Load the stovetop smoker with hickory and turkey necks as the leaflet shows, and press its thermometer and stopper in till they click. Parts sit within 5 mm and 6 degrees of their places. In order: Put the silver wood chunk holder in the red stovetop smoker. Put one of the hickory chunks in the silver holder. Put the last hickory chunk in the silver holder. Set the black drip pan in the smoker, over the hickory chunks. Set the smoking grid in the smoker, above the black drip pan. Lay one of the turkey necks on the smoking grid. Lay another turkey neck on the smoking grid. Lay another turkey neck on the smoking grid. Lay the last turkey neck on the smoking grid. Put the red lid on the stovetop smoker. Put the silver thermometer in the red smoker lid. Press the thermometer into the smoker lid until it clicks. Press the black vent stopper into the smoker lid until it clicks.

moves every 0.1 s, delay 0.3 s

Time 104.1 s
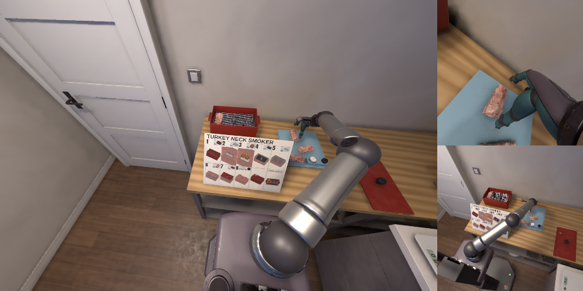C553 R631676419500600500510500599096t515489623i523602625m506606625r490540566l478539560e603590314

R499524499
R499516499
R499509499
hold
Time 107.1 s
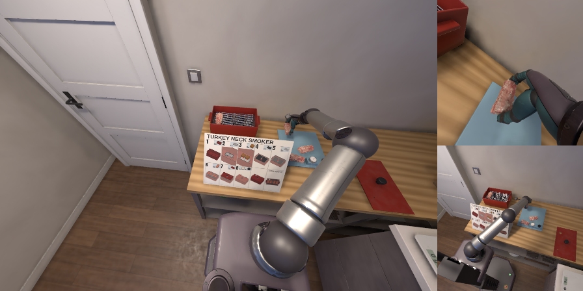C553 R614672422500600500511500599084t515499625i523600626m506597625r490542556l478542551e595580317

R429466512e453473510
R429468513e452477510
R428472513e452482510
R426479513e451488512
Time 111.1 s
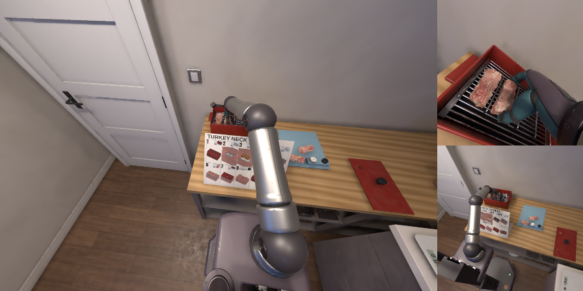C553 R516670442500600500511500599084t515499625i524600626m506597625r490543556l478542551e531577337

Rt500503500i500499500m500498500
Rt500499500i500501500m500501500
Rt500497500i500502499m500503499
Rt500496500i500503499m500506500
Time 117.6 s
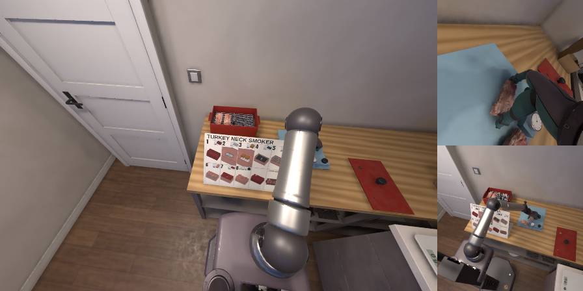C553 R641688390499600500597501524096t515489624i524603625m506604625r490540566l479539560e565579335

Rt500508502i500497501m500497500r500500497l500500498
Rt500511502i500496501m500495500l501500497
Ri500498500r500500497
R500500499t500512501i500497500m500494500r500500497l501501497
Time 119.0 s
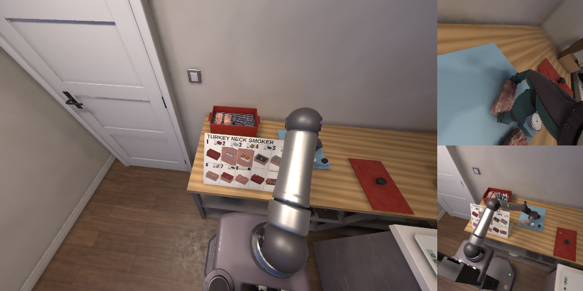C553 R641687390499600500597501524085t515498625i523599626m506597625r490540558l479540553e565578334

R441466527500480500500r499501499l500501499
R437469529500478500500
R435471530500478500500
R435472530500478500500
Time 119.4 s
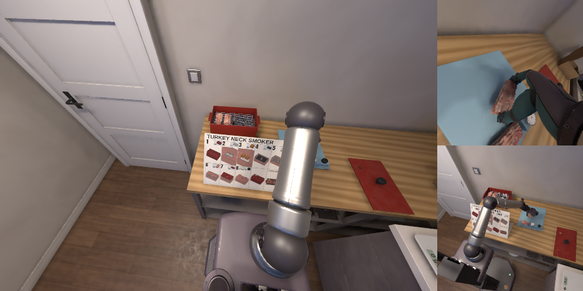C553 R632677394499600500594501533085t515498625i523599626m506597625r490541557l478541552e561570331

R435472530500478500500
R435472529500478500500
R435472529500478500500
R435471529501478501500
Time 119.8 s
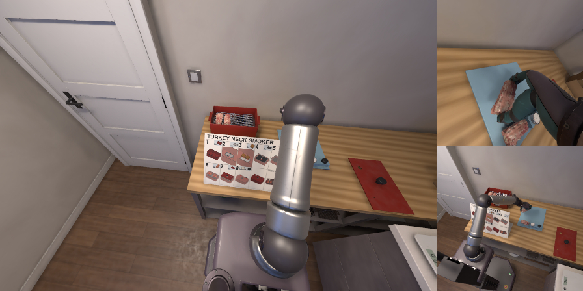C553 R613669403500600500585500553085t515498625i523599626m506597625r490542556l478542551e554562328

R435472529501478501500
R435474529500478501500
R434477530500478500500
R433483531500477500500
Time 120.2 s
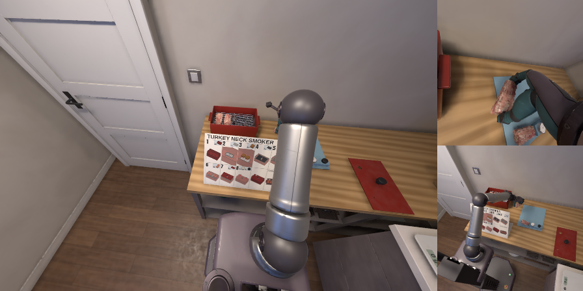C553 R594660413500600499570500571085t515498625i523599626m506597625r490542556l478542551e550557324

R432490531500477500500e500509507
R431496531500477500500
R432499531501477501500
R434502530501477501500
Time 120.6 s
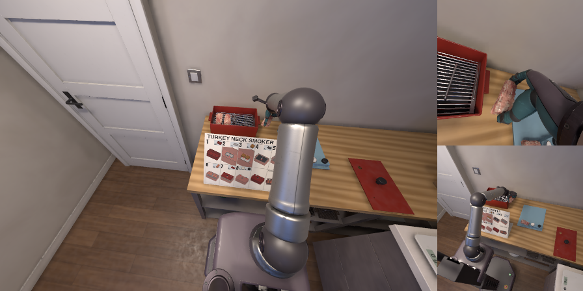C553 R574653422500600499552501586085t515498625i523599626m506597625r490542556l478542551e548555323

R438504528501479501500
R448505524500482500500
R459504518500486500500
R475502511
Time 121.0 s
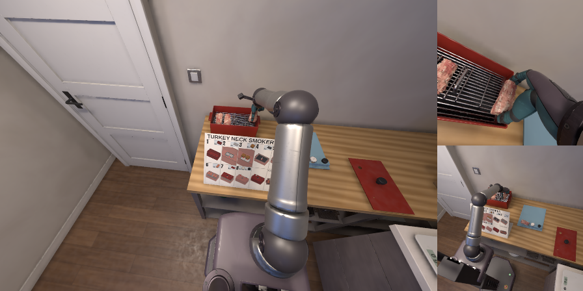C553 R553653432500600499529501596085t515498625i523599626m506597625r490542556l478542551e548559326

R487501505501495501500
hold
hold
R500499499
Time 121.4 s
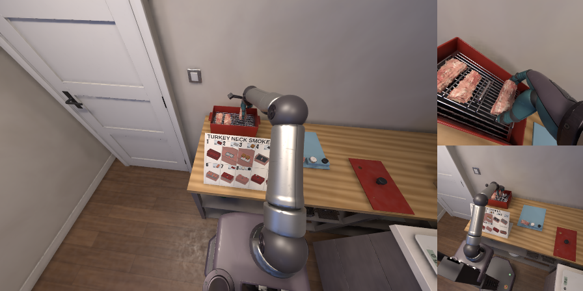C553 R539654439500600499513501599085t515498625i523599626m506597625r490542556l478542551e547566331

hold
hold
R501505499i500497501r500501500
R501512499500499500500
R501523498
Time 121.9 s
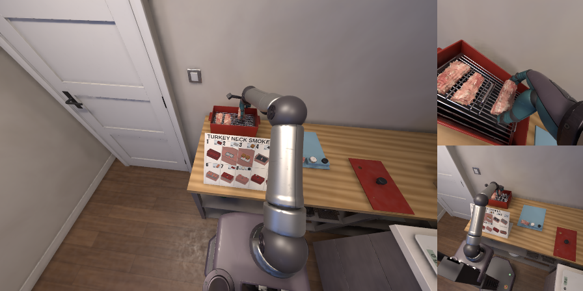C553 R537655440500600500511500599085t515498625i523599626m506597625r490542556l478542551e547566331

R501530499
R501533498
R501532498
R501526499
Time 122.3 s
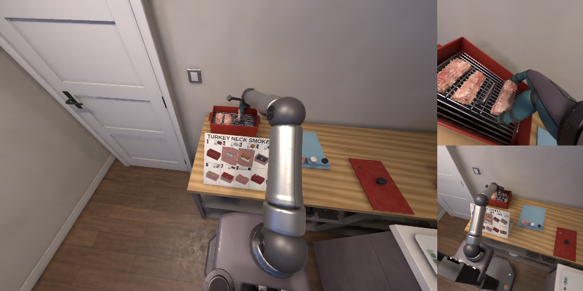C553 R537659440500600500510500599085t515498625i524600626m506597625r490543556l478542551e547568332

R501519499
R501510499
hold
hold
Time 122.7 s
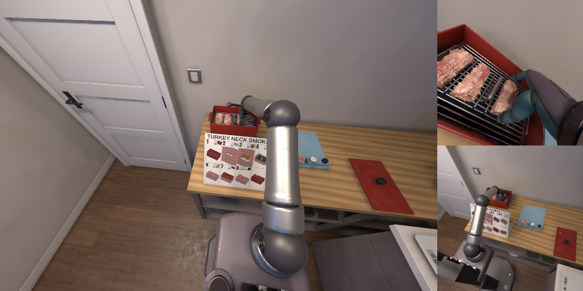C553 R537669440500600499510501599085t515498625i524600626m506597625r490543556l478542551e546572335

hold
hold
hold
R502499499
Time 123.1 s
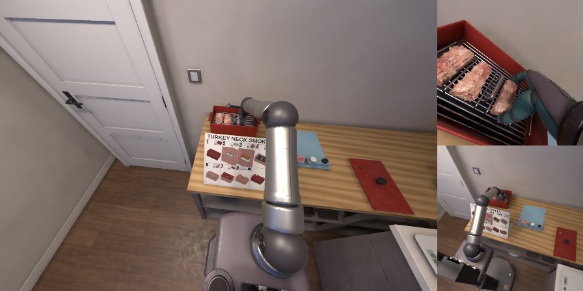C553 R537671440500600500510500600085t515498625i523600626m506597625r490543556l478542551e546574336

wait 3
R501499498
hold
Ri500498500m500493501
hold
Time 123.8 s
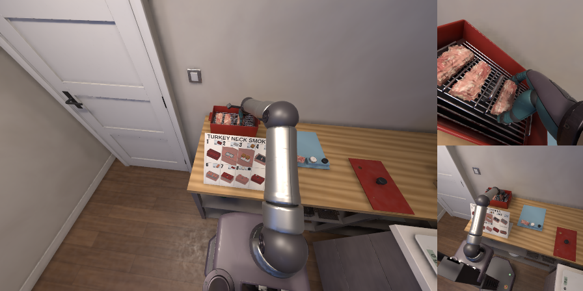C553 R538671440500600500510501599085t515498625i523600626m506597625r490543556l478542551e546574336

Rt500505500i500499500m500496500
Rt500499500i500500501m500500499
Rt500498500i500502500m500502499
R501499499t500496500i500503499m500504500
Rt500493499i500503499m500509500r500499502l500499501
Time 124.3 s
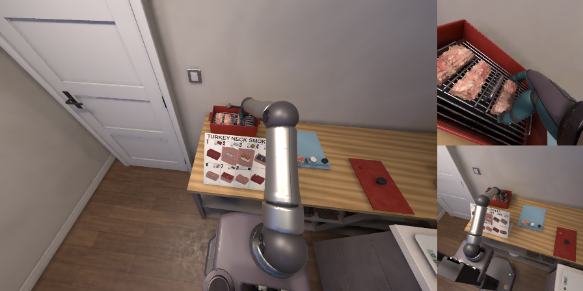C553 R538671440500600500510500599086t515498625i524600626m506597625r490543556l478542551e546574336

Rt500493499i500504499m500507501r500499504l501498505
Ri500505498m500504500l500499503
Rr500499506l501498505
Ri500501500r500499505l500500503
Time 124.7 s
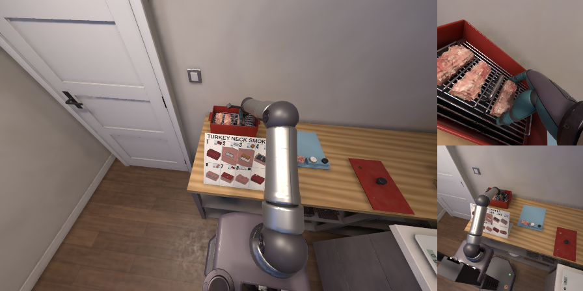C553 R538671440500600500510500599096t515492624i523602626m506604625r490542557l478542551e546574336

Rr500499505
Rr500499503l500500502
Rr500500502
Rr500500501
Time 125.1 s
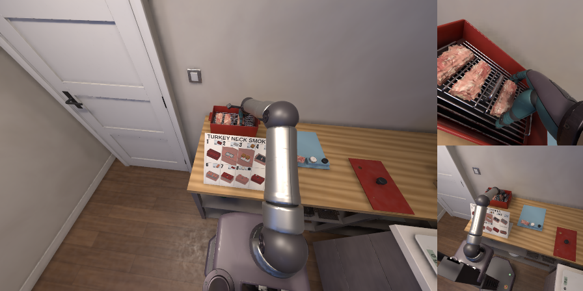C553 R538671440500600500510500599096t515489623i524606624m506605625r490541564l478540557e546574336

Rl501500501
R501493498
R502482497
R507469489500501500500t500511501i500486501m500488500l500499501
R516458476500502500500
R525455462500503500500t500513501i500487500m500488500
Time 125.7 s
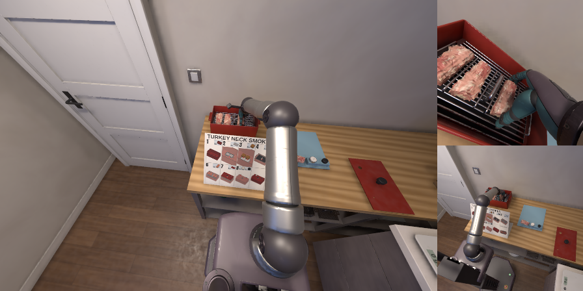C553 R538670439500600500510500599096t515489623i524605624m506605625r490540566l479540559e546574336

R532456451500504500500t500511500i500491500m500489500
R537460445500505500500t500503500i500499500m500498500l501500499
R538463442500505500500t500508500i500496500m500495500r500500498l501501498
R540465441500506500500t500501500i500501500m500499500r501500500l501500500
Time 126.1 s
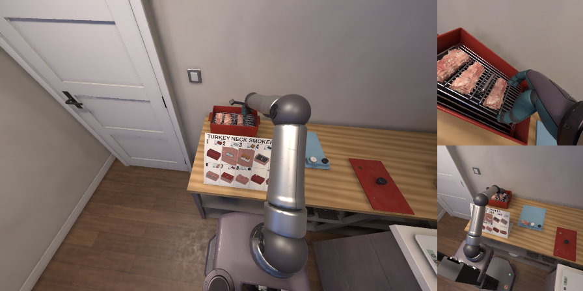C553 R542658433500600500512500599076t515501625i523590625m506593625r490540566l478539560e548564330

R539466440499506500500t500505500i500497500m500496500r500500499l500500499
R539466440499506500500t500501500r500500501l500500501e515463447
R539466440499505500500t500503500
R539466440499505500500t500499500i500501500
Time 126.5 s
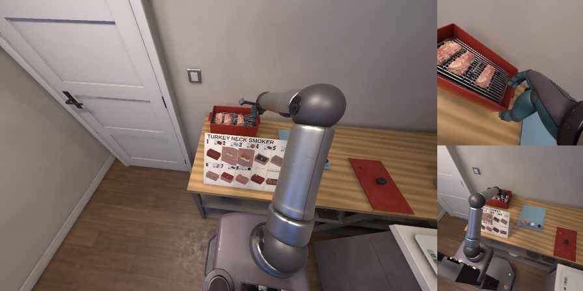C553 R554647416500600501518500598065t515507625i523587626m506588625r490540565l479539559e552549316

R540466440500505500500t500504500i500499500m500498500
R538467441500505499500t500499500i501500500m500499500
R537468443500505499500i500499500
R533472449499505500500m500501500
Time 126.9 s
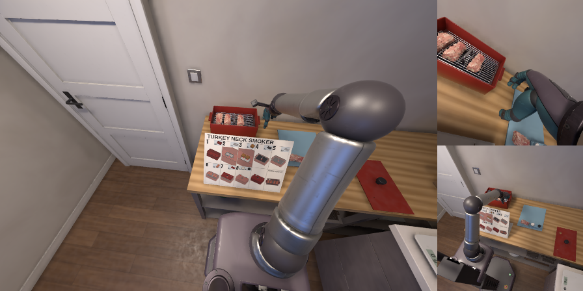C553 R565637398500600500523500597062t515509625i523586626m506586625r490540566l479539559e556538299

R527477458499504500500
R519483470
R511490482
R506495491500501500500
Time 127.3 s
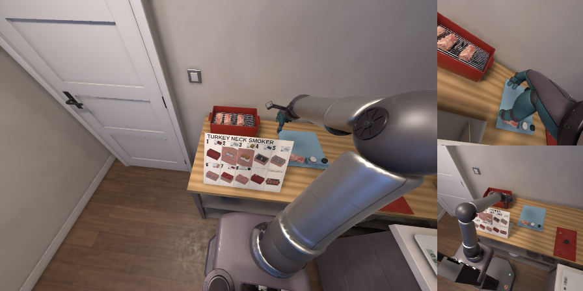C553 R576628382500600500528499596061t515509625i524585626m506585625r490540566l479539559e556531282

R502498496
hold
hold
hold
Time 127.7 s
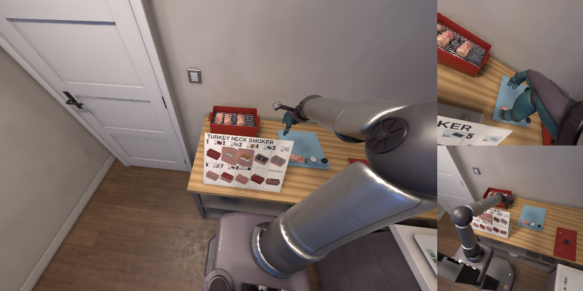C553 R580625376500600500530500595062t515509625i524585626m506585625r490540566l479539559e555529275

B500497500
B500487500
B500472500
B500457500
B500446501
B500439501
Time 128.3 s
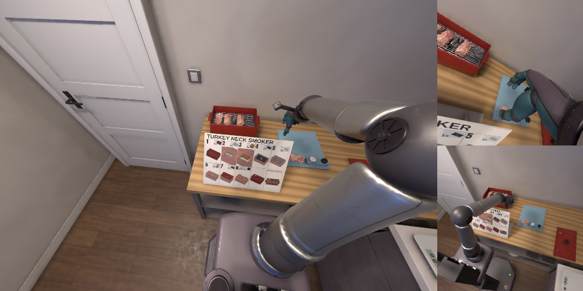C553 R580625376501600500531500595062t515509625i524585626m506585625r490540566l479539559e556529275

B500437501
B500439500
B501445500
B501455500
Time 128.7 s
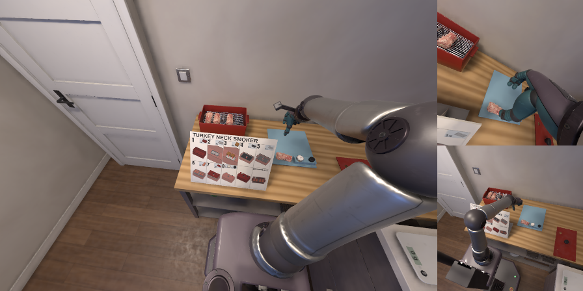C553 R580625376500600500531500595062t515509625i524585626m506585625r490540566l479539559e555529275

B500468501
B500482501
hold
hold
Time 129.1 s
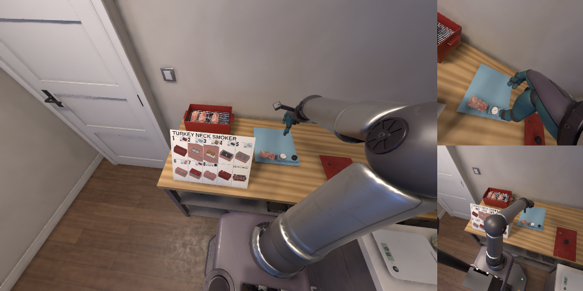C552 R580625376500600500530500595062t515509625i524585626m506585625r490540566l479539559e553529275

hold
hold
hold
R501509498 B500500500
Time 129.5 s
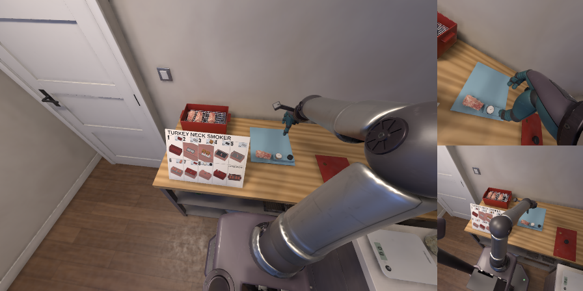C553 R580625376500600500530500595062t515509625i524585626m506585625r490540566l479539559e554529275

R500520499
R500537499
R500550499
R501560498
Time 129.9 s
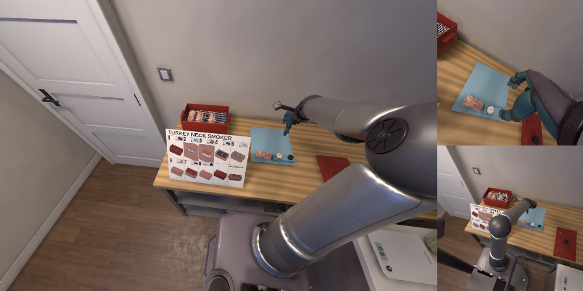C553 R580625376500600500531500595062t515509625i524585626m506585625r490540566l479539559e554529275

R500565498
R500567498
R500567498
R500564498
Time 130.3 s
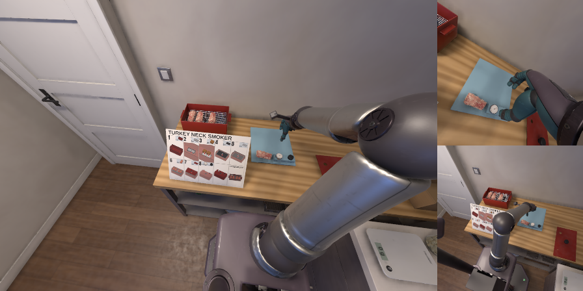C553 R580638376500600500531500595062t515509625i524585626m506585625r490540566l479539559e558531282

R500560498
R500550497
R500539498
R501524498
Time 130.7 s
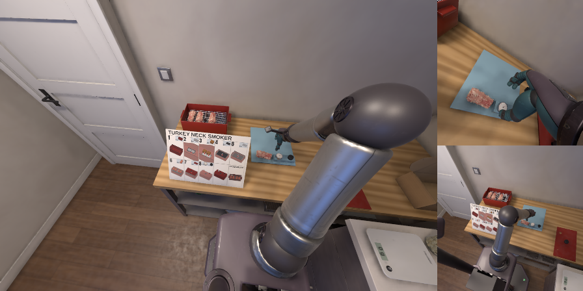C553 R580658376500600500531500595062t515509625i524585626m506585625r490540566l479539559e559537297

hold
hold
R500501499
hold
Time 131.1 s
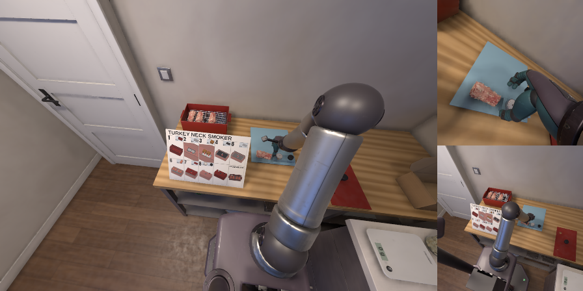C553 R580672376500600500530500595062t515509625i524585626m506585625r490540566l479539559e559544308

hold
hold
hold
R495503501500501500500
R490507502500502501500
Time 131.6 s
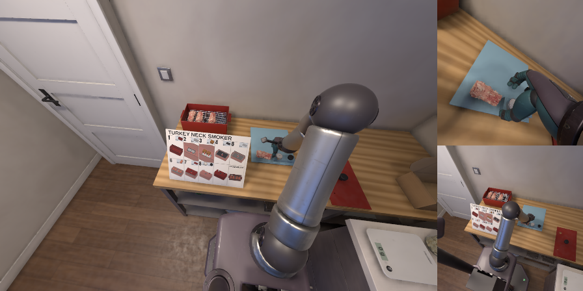C553 R580673376500600500530500595062t515509625i524585626m506585625r490540566l479539559e559545309

R489513502
R493518501
R497524500500501500500
R500527499
R499527499
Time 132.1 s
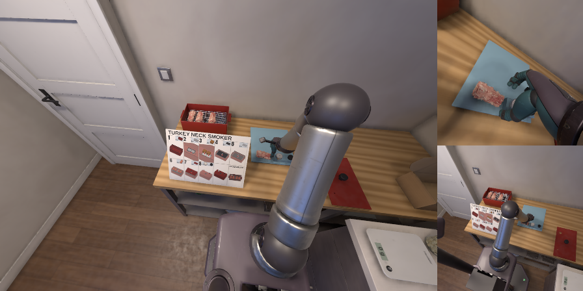C553 R578675376500600500532500595062t515509625i524585626m506585625r490540566l479539559e556546311

R500524499
R500516499
hold
R500503499
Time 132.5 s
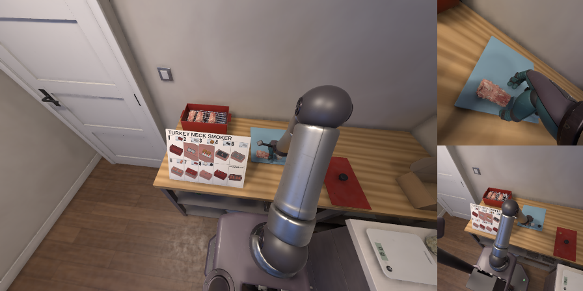C553 R577683376500600500532501595062t515509625i524585626m506585625r490540566l479539559e555551317

Rt500505500i500495500m500494500
Rt500511500i500489500m500488500
Rt500511500i500489500m500488500
Rt500510500i500488500m500488500
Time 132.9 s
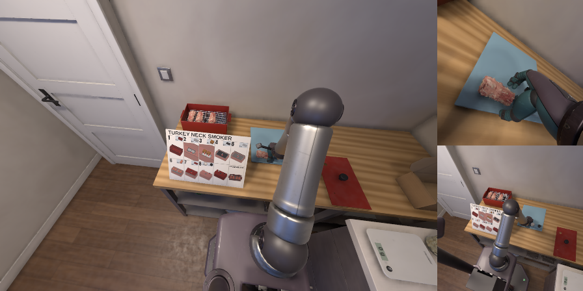C553 R577687376500600500533500595062t515509625i524585626m506585625r490540566l479539559e555554320

Rt500510500i500492500
Rt500509500i500494500m500495500
Rt500501499i500497499m500499499
Rt501504498i500495498m500497498r500500499l500500499
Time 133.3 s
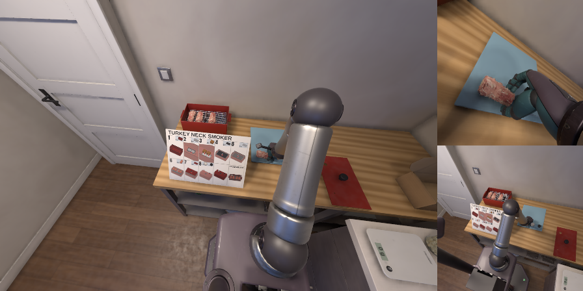C553 R577687377500600500533500595039t515519625i524574626m506573625r490540566l479539559e556554320

Rt501509497i499493498m500495498r500500497l500500497
Rt501512498l501500497
Rt501512498r500500497
Ri499494499m500495499r500500497l501501498
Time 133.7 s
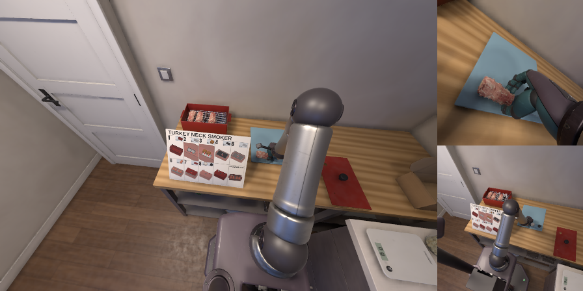C553 R577687376500600500533500595035t515520625i524571626m506570625r490540566l479539559e555554320

Rl500500498
Rr500500497l500500498
Ri500493499r500500497l500500498
hold
Rr500501497l500501498
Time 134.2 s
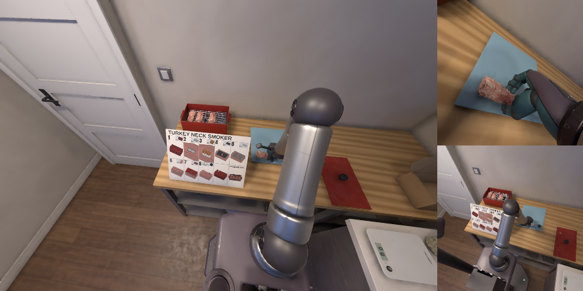C553 R577687376500600500533500595033t515521624i523570625m506569625r490540561l479540555e555554320

hold
R497499500
R494499501500499500500r499501499l500501499
R492499502
R492500502
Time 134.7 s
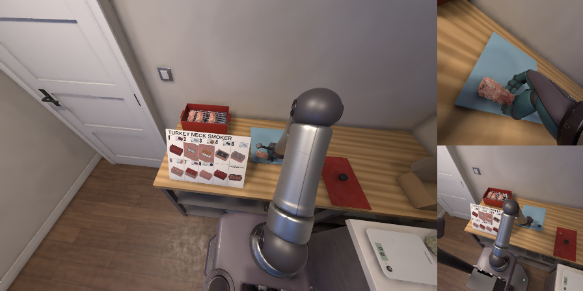C553 R577687376500600500533500595033t515521624i524570626m506569625r490541558l479540552e555554320

R494500501t502511498r500501499l500501499
hold
hold
hold
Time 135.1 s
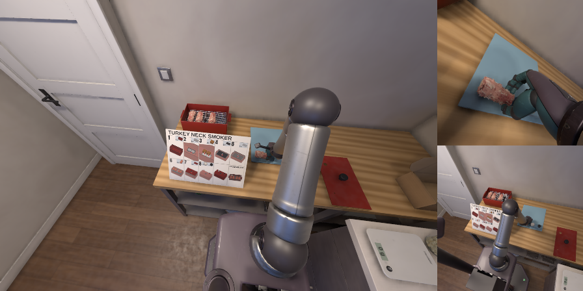C553 R575687377500600500532500595033t515521624i524570626m506569625r490542557l478541552e554554321

R500499499
hold
Rt501509499i499495499m500497499r500501500
Rt500503500i500498500m500499500r500501500
Rt500499500i500501500m500501500r500499500
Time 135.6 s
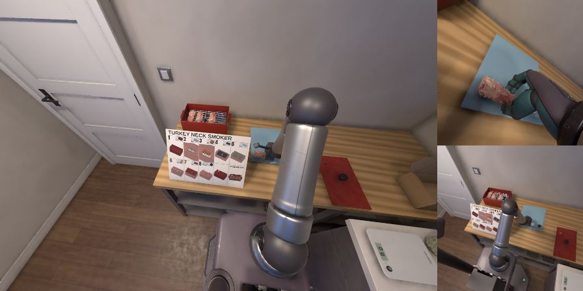C553 R574687377500600500532500595034t515521624i524570626m506569625r490543556l478542551e553554321

Rt500497500i500503500m500503500r500499500
Rt500495500i500505500m500505500
Rt500489500i500513500m500513500r500499504l500498503
Rt500493500i500510500m500511500l501497505
Rr500499507l500499503
Rr500499505l501499505
Rr500500504
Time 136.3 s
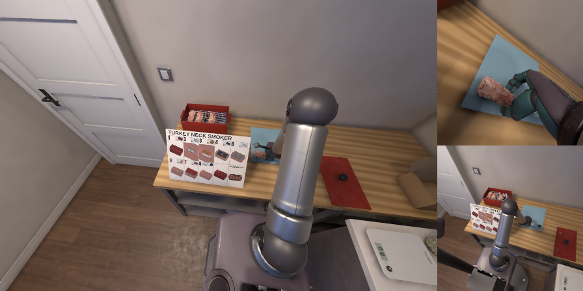C553 R574687377500600500532500595045t515515625i524576626m507575625r490542557l478542551e553554321

R500498499r500500502l501499504
R500489499500498500500r500500502
R500480499500496500500t500494500i499506500m500506500
R499475500500490500500t500482500i499518500m500518500l500500501
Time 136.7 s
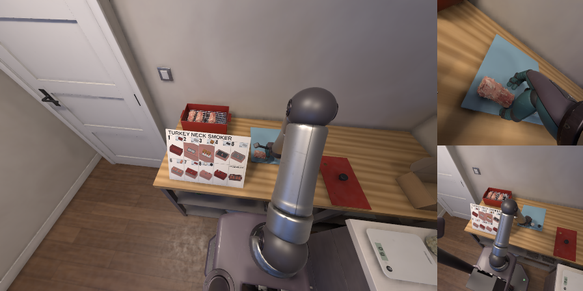C553 R574687377500600500532500595057t515511625i524583626m507582625r490540564l479539557e553554321

R498477500500484500500t500479499i500521499m500522500r500500501
R498484501500479500500t500484498
R498489502501476500500
R497493502501475501500
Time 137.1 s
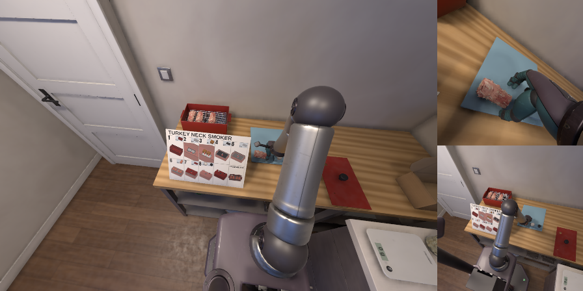C553 R574683377500600500528500596070t515505625i524590626m507589626r490540565l479539559e555551317

R497495502500474501500
R497495501500474501500
R497495502501474500500
R498494502501474500500
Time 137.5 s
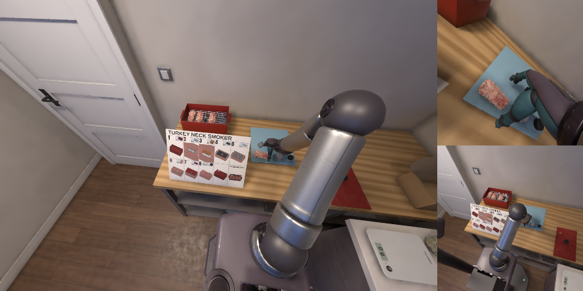C553 R573679378500600499506501600096t515489623i524605625m507605625r490540566l479539560e570549310

R498494503502475500500
R499493504502475501500e577568458
R499492504502475501500e564571464
R498493503501474501500e551570472
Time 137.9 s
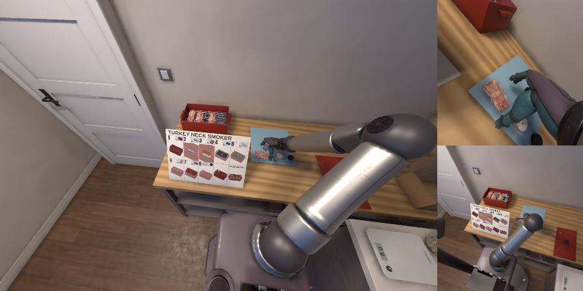C553 R571679379500600499478501598096t515489623i524605625m507605625r490540566l479539560e593557300

R497493502501474500500e536563482
R496494502501474501500
R496495502501474501500
R496496502500474501500
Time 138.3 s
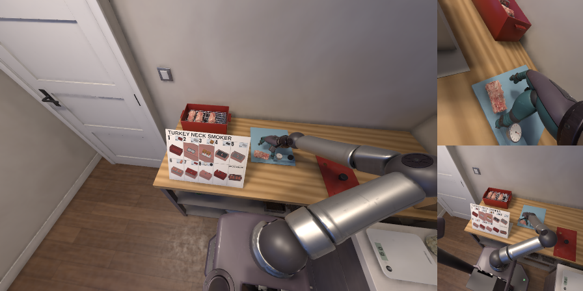C553 R571677380500600500453500588096t515489623i524605625m507605625r490540566l479539560e614577288

R496496501500474500500
R495496501500474500500
R495496501500474500500
R495496502500474500500
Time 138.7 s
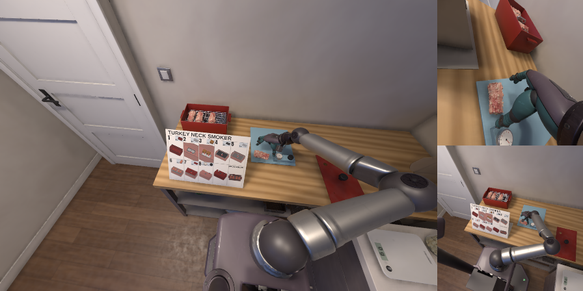C553 R570676381500600500431500572096t515489623i524605625m507605625r490540566l479539560e621593286

R496496502500476500500
R497497501500480500500
R497497501500484500500
hold
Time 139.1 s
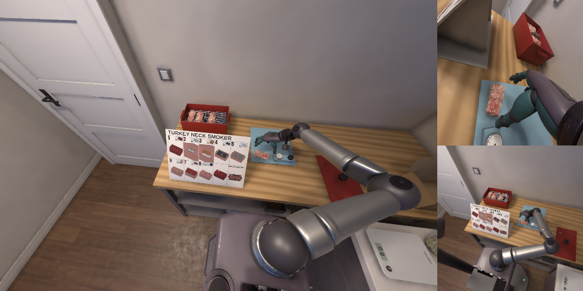C553 R569675381500600500414500551096t515489623i524605625m507605625r490540566l479539560e621601289

hold
R499499499500498500500
hold
hold
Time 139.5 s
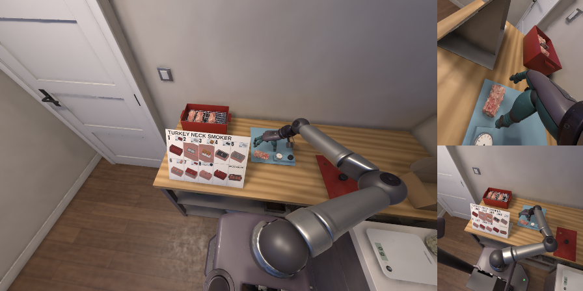C553 R568674382500600500406500534096t515489623i524605625m507605625r490540566l479539560e620605293

hold
hold
hold
R499500499
Re500504501
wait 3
